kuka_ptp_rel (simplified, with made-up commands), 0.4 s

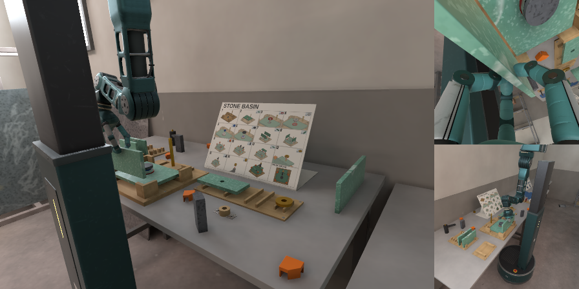R joints -87 -3 114 19 -107 154, 69 204 153, 6 -51 -86, 55 -70 46, 3, tips 0 -4 145, 17 10 151, -6 3 146. Torso joints 831. Base. Camera -255 -656 383, 65 71 -26, 72 -69 -7

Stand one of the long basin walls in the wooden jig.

PTP_REL {A1 -0.89, A2 1.52, A3 -2.21, A4 -1.26, A5 -1.87, A6 0.99}
GRIP(46.1)
